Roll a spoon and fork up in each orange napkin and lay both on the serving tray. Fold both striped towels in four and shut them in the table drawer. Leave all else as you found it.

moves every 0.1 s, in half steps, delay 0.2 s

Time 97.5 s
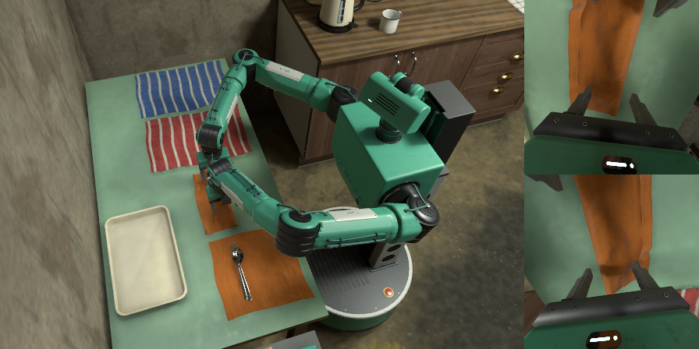C553 R464825490501600496404500472075e491767580 L473826457499600503596500528072e527740385

R501526497 L502526499500500500500
R501510497 L500508500
R504504498
hold
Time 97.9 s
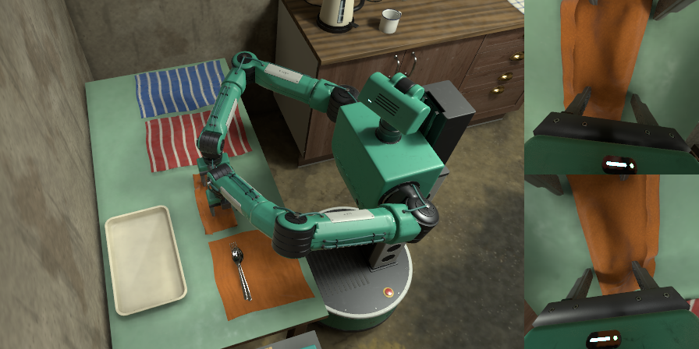C553 R463832489501600496404500472075e491769579 L473831457499600503596500528076e526743386

hold
R502498499500500500497 L504498498500500500497
hold
L504498498500500500497
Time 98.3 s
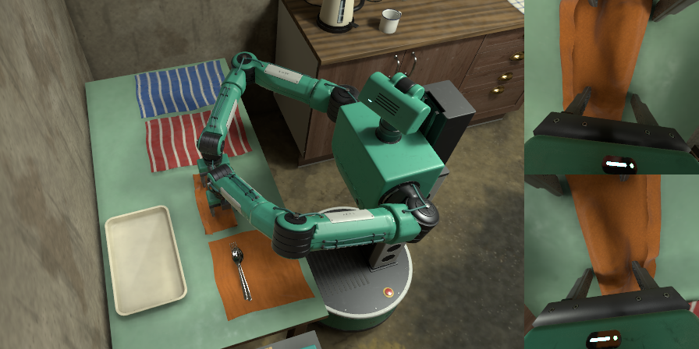C553 R463832489501600496404500472072e491769579 L473832457499600503596500528074e526743386

hold
R504498500500500500497 L502498499501500502497
L504498500
R504498500500500500497 L504498500500500500497
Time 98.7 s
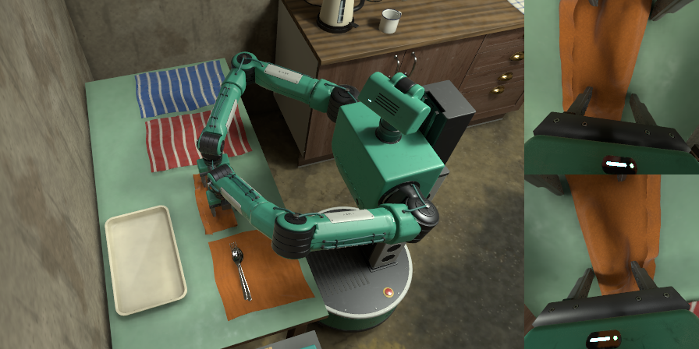C553 R464832489501600496404500472069e491769580 L473832457499600503596500528068e526743386

L504498500
R504498500500500500497 L504498500500500500497
L506498499
R504498498502500499497 L504498498500500500497
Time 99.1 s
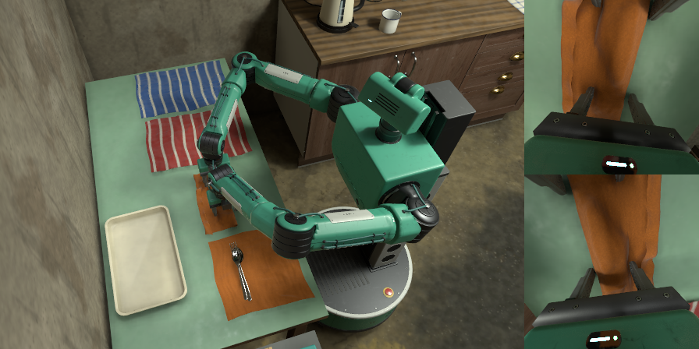C553 R464832489501600496404500472063e491769580 L474832457499600503596500528062e526743386

R504498498 Le498498505
R504498498500500500497 L502498499500500500497
hold
R503498501501500502497 L504498500500500500497
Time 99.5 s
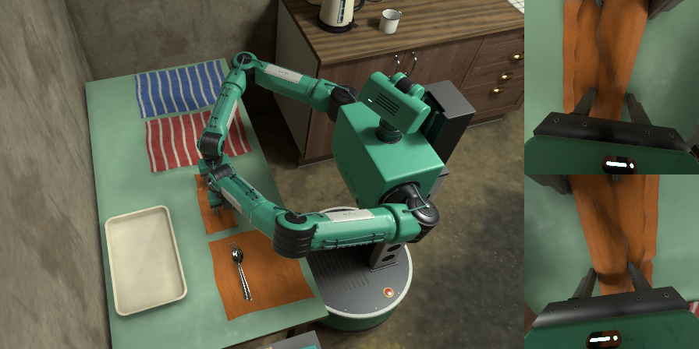C553 R464832489501600497404500472057e491769580 L474832457499600503596500528056e526742386

hold
R504498498500500500497 L504498498501500502497
hold
R502498499500500500497 L502498499500500500497
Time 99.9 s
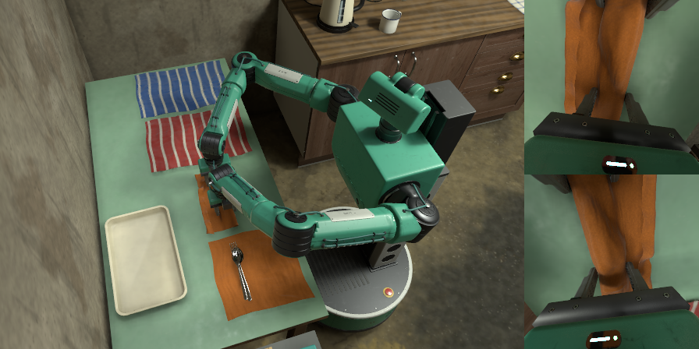C553 R464832489501600497404500472051e491769580 L474832457499600503596500528050e526742386

hold
R502498499500500500497 L502498499500500500497
hold
R502498499500500500497 L502498499500500500497
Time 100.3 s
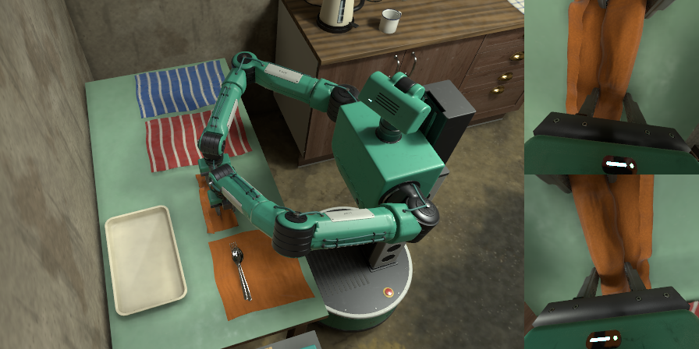C553 R464832489501600497404500472045e491769580 L474832457499600503596500528044e526742386

hold
R502498499500500500497 L502498499500500500497
hold
hold
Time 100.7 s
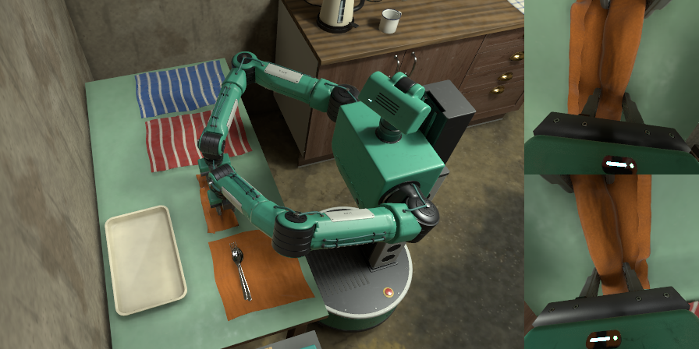C553 R464832489501600496404500472040e491769580 L474832457499600503596500528038e526742386

hold
R504498498500500500497 L504498498501500502497
hold
R502498499500500500497 L502498499500500500497
hold
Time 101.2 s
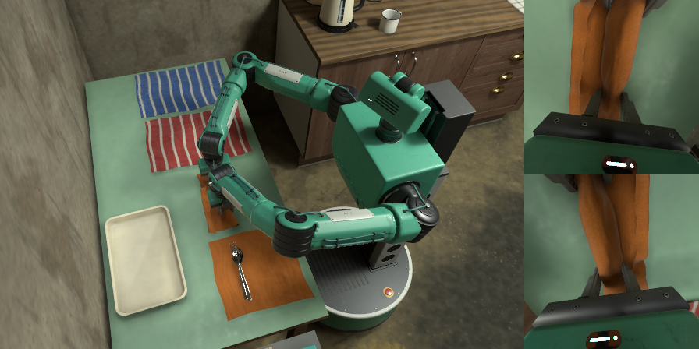C553 R465832489501600496404500472037e491769580 L474832457499600503596500528035e526742386

R502498499501500502497 L502498499500500500497
hold
hold
R502500499
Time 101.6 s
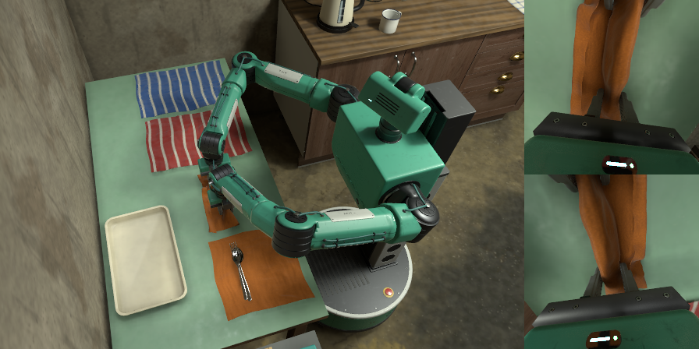C553 R464832489501600496404500472032e491769580 L474832457499600503596500528029e526742386

R502500499500500500497 L502498499500500500497
hold
R502500499502500499497 L502500499500500500497
hold
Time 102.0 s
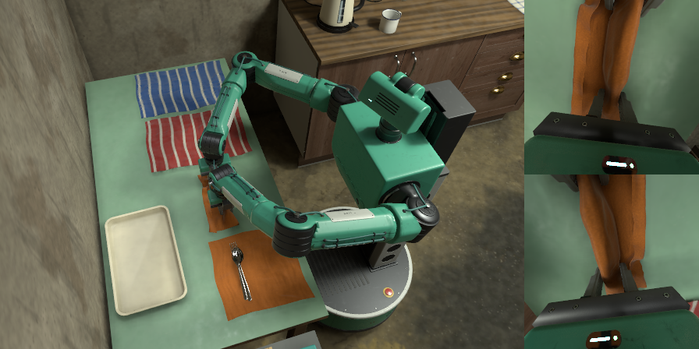C553 R464832489500600496404499472031e491769580 L474832457499600503596500528026e526742386

R502500499500500500497 L502498499500500500497
hold
R502502499500500500497 L503498501500500500497
R502502499
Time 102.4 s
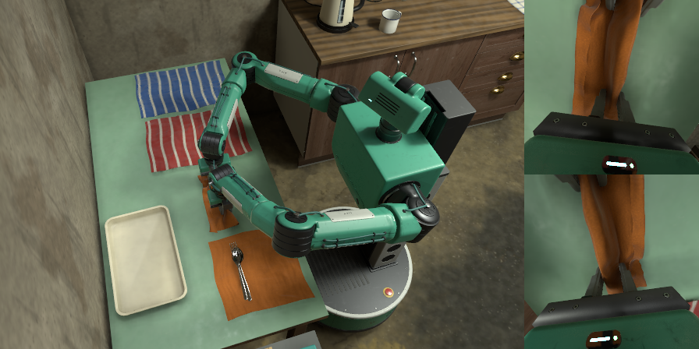C553 R465831489501600496404500472029e491769580 L474832457499600503596500528021e526742386

R502502499502500499497 L504500498500500500497
hold
L503500497500500500497
R500502500500502500500
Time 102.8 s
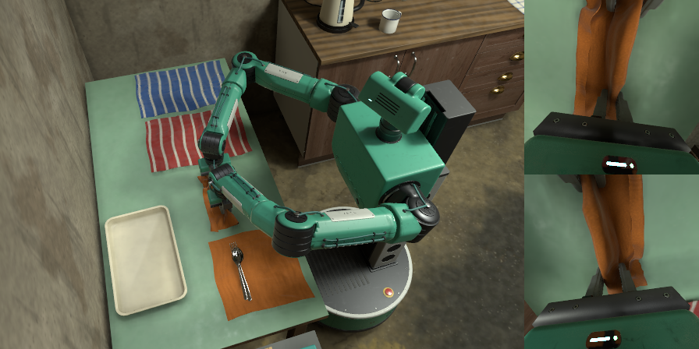C553 R465831489501600497404500471028e491769580 L474832457499600503596500528016e526742386

L502500499500500500497
hold
L504502498500500500497
L504502498
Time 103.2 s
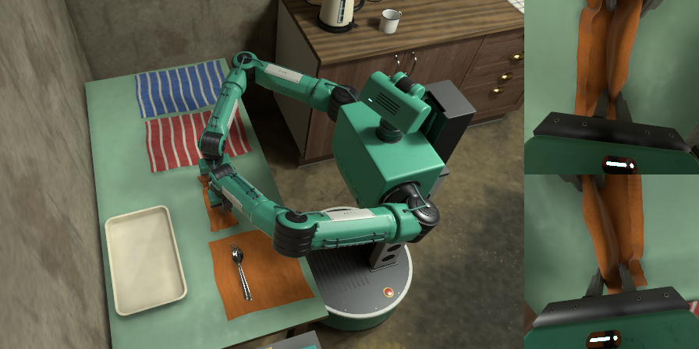C553 R465832489501600497404500471028e491769580 L474831457499600503596500529014e526742386

hold
hold
R500482500 L503484497500502500497
R499464498 L501464497
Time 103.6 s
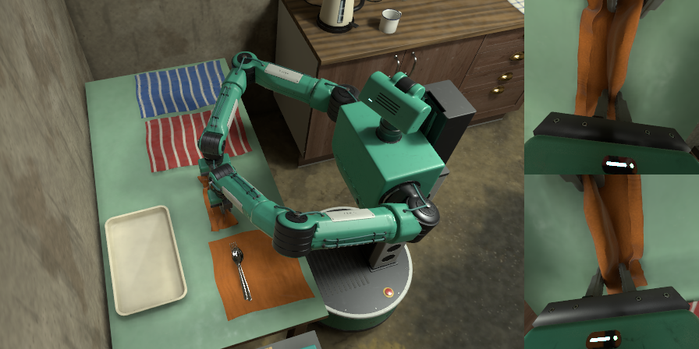C553 R465832489501600497404500471028e491769580 L474831457499600503596501529013e526742386

R497450497500502500497 L500450496500500500497
R498446495500500500497 L500448496e508478499
R497450493500500500497 L497452493500500500497e508480499
R494456492501500502497 L492456491e506486499
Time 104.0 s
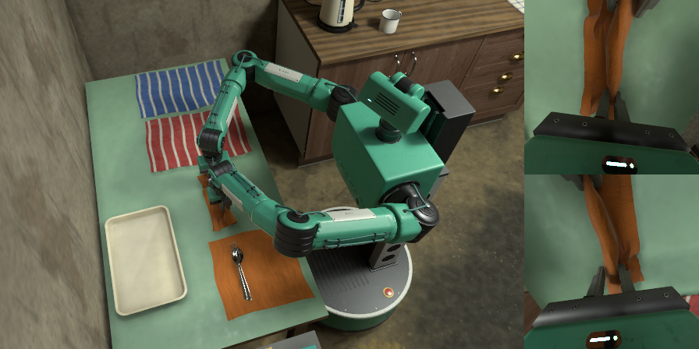C553 R464825489501600497404500472023e491766579 L474824457499600503596501528009e528738385

R488468488499500503497 L487468486500500500497e505492496
R491482489499500503497 L493482490
R498494495501500502497
R504498498500500500497 L502498499501500502507
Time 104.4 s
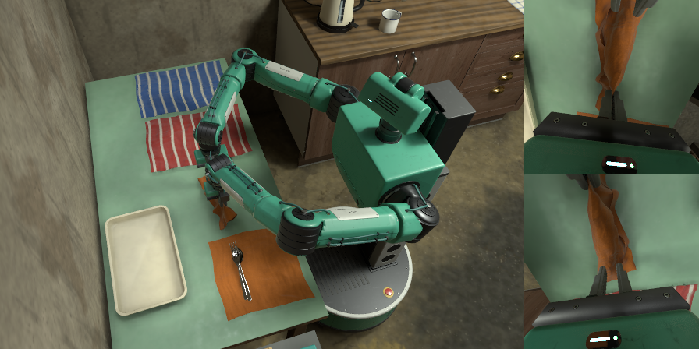C553 R462817487500600496404499472017e490763577 L471817455499600503596500529003e529735384

R504498500500500500497
R502498499500500500497
R502498499500500500497
R502500499500500500497
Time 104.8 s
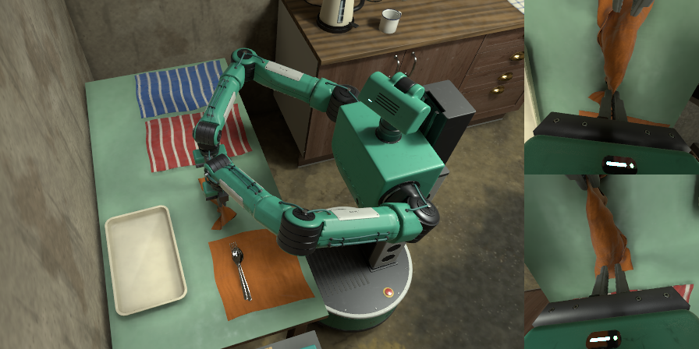C553 R462817487500600496404499472011e490763577 L471816455498600503596501529003e529735384

R502498499
R502496499500500500497
hold
hold
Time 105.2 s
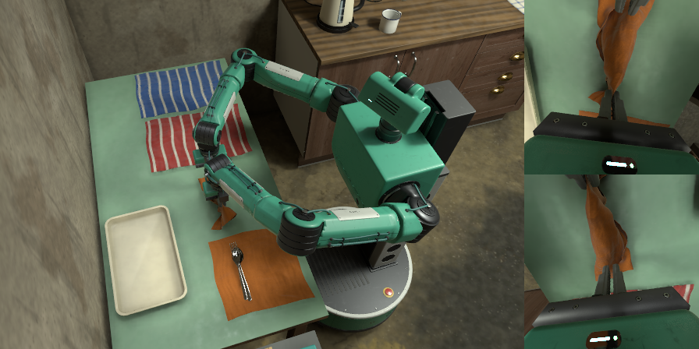C553 R462817487500600496404499472006e490763577 L471817455498600503596501529003e529735384

hold
hold
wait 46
R502498499500500500511 L502498499500500500492
R505502507
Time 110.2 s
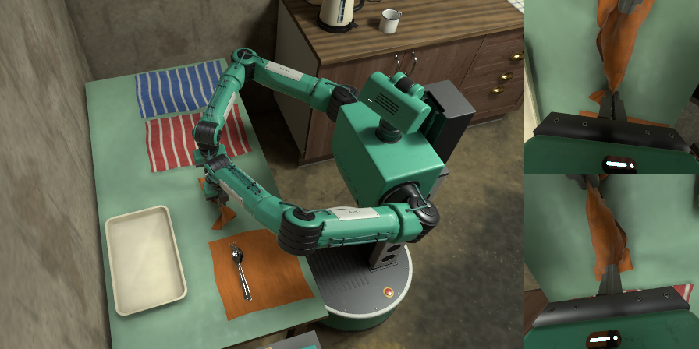C553 R462816487501600496404499472000e490763577 L471817455498600503596501529003e529735384

R507506516500500500517
R509508525
R509508526500500500517
R509508526
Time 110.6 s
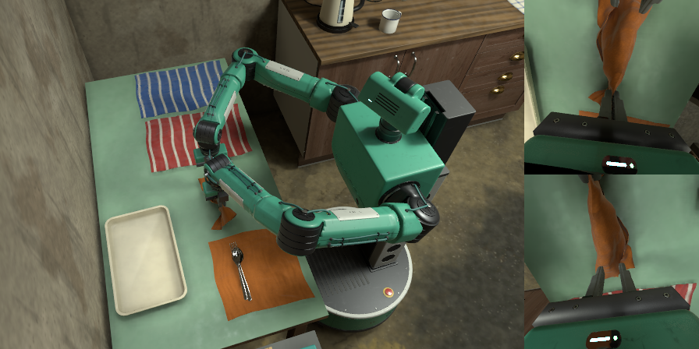C553 R462818490501600496404499472028e491764580 L471817455498600503596501529003e529735384

R509508526502500499511
R509508525
R508510518
R506514513
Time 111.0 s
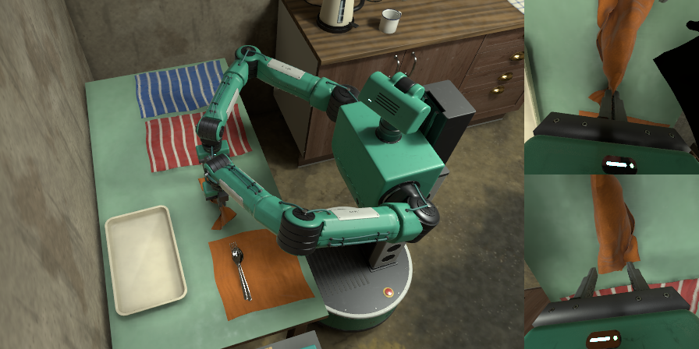C553 R464820496501600497404500472056e494765585 L471817455498600503596501529003e529735384

R506518508
R504524505
R503526503
R503528503
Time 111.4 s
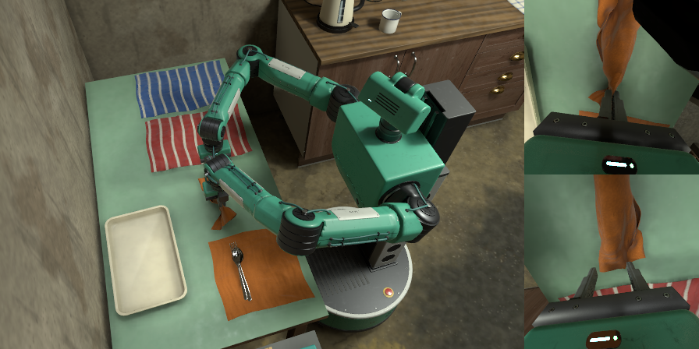C553 R464824498501600497404500472056e495767587 L471817455498600503596501529003e529735384

R505528502
R504526500
R504522500e497506499
R504514500e499502498
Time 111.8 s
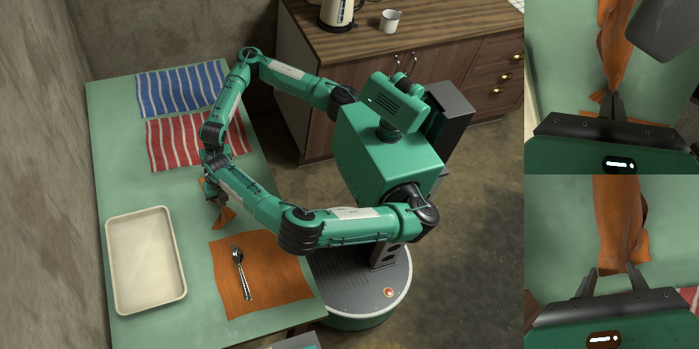C553 R465830498501600497404500472056e496770588 L471817455498600503596501529003e529735384

Re497500499
hold
hold
hold
R502502499500500500496
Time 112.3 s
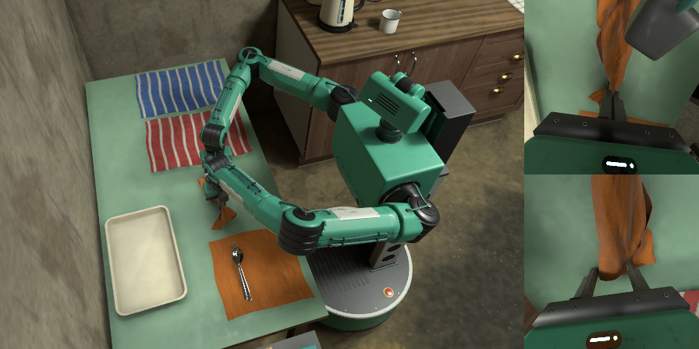C553 R465832498501600496404500472056e496770588 L471817455498600503596501529003e529735384

hold
R502502499502500499494
R499502498
R499502498501500497492
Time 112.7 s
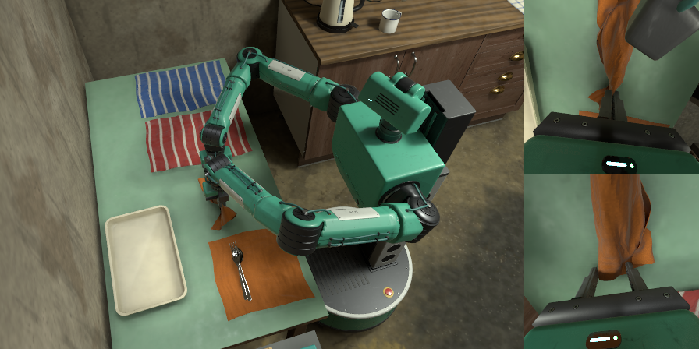C553 R465832498500600496404499472046e496770588 L471817455498600503596501529003e529735384

R497502499
R497502499500500500492
R497502497
R497502497500500500492
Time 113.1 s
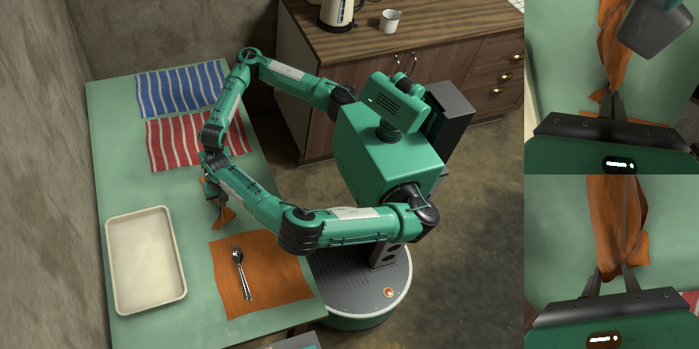C553 R464832498501600497404500472031e495770587 L471817455498600503596501529003e529735384

R497502497
R497502497502500499492
R497502497
R497502497500500500495
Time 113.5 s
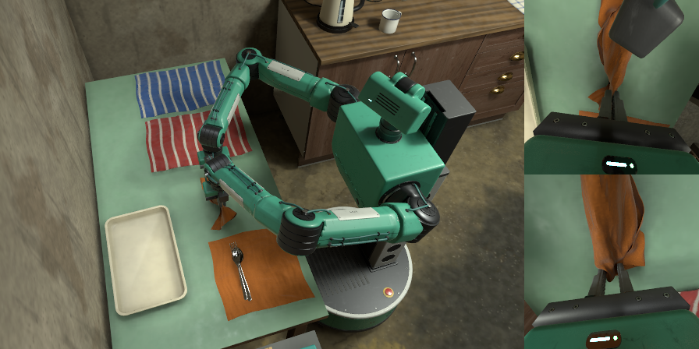C553 R463832498500600497404499472014e495770586 L471817455498600503596501529003e529735384

R497502497
R497502499500500500497
R497502497
R497504499502500499497
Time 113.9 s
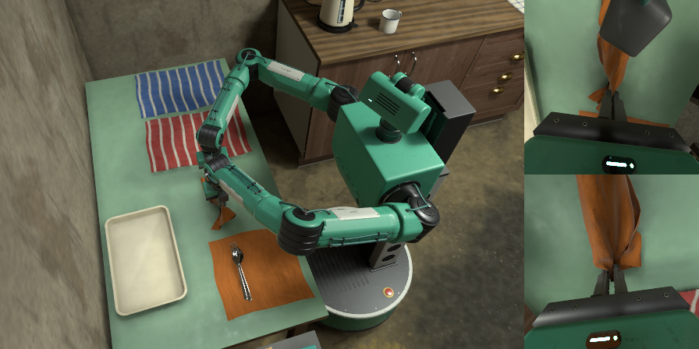C553 R462832497500600496404499472006e494770586 L471817455498600503596501529003e529735384

R497504499
hold
hold
R500506500500500500500
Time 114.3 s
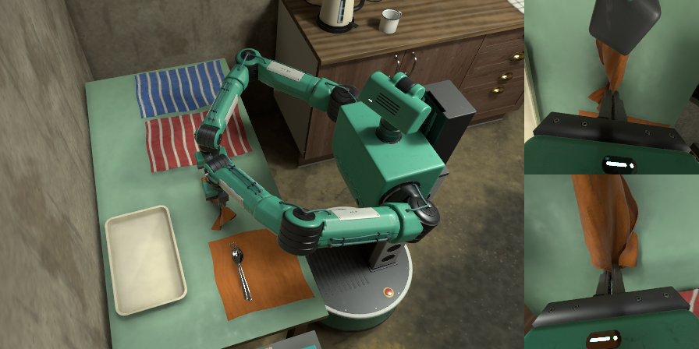C553 R461832497501600497404500472004e494770585 L471817455498600503596501529003e529735384

hold
hold
R500498500 L501496497
R497490499 L501494497
R497482499 L501492497
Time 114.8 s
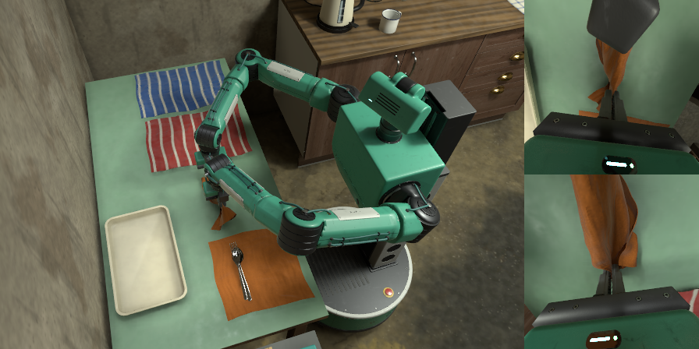C553 R461832497501600496404500472004e494770585 L471817455498600503596501529003e529735384

R497474499 L501490497
R497468499 L501490497
R495466498 L498490496
R495466498 L498490496
